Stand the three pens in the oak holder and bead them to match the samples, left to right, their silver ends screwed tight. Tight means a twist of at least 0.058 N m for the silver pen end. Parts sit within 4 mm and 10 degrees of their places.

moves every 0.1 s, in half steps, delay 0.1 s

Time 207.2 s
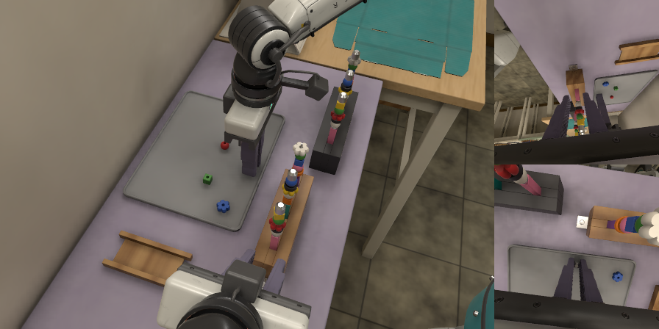C552 R505649363500600500465500406012e570559395 L508626308524571566406500534028e492550194

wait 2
R500484500
R501466498
R505438490
R513416482e512468499
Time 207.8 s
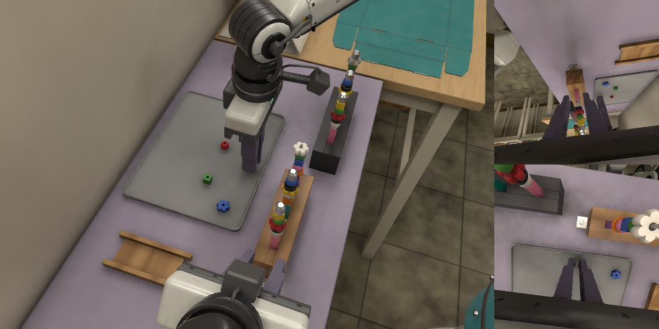C552 R505646363500600500465500406012e571558395 L508626308524571566406500534028e492550194

R519408472e513458496
R524408466
R531408462
R537412462
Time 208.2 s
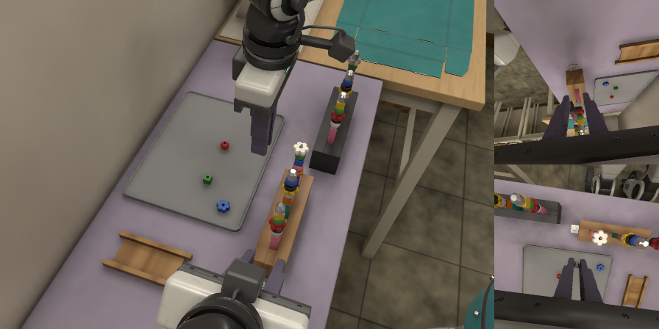C552 R509626357499600500465500406012e574551395 L508626308524571566406501534028e492550194

R543420463
R547430461
R541450469
R528470482
